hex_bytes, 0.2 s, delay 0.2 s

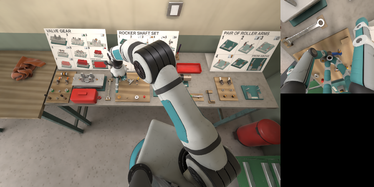R -138 809 513, -1 100 0, 99 1 15, 12, tips 0 -15 146, 104 -34 137, 8 13 146, -6 10 145, -105 -34 136. Base. Camera 1704, 0 90 44, 100 0 0

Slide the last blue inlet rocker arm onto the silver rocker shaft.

75A8F85AA8287F24AFFF48008008008008008008008008007E9800809800800800800800800
